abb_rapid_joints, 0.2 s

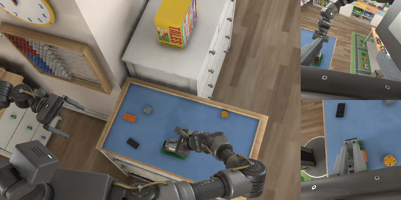R joints 45 60 -87 100 -28 8 -143, 420 -263 137, 12 68 -72, 98 -18 -1, 12. L joints 51 40 -33 136 -59 23 -93, 347 56 527, -27 -92 -28, -96 24 11, 110. Torso joints 927. Camera -5 -452 1615, 38 20 -90, 16 -98 -15
T_ROB_R: MoveAbsJ [45.1,60.4,-87.3,100.2,-27.9,8.1,-143.3], vmax, fine, tool0;
T_ROB_R: g_MoveTo 11.6;
T_ROB_L: MoveAbsJ [51.3,40.1,-33.4,135.6,-58.9,23.1,-92.7], vmax, fine, tool0;
T_ROB_L: g_MoveTo 110.0;
Set_torso [927.5];

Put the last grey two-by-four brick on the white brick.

T_ROB_R: MoveAbsJ [44.1,59.1,-87.6,97.6,-27.0,8.9,-144.6], vmax, fine, tool0;
T_ROB_L: MoveAbsJ [51.4,40.0,-33.5,135.2,-59.0,23.2,-93.0], vmax, fine, tool0;
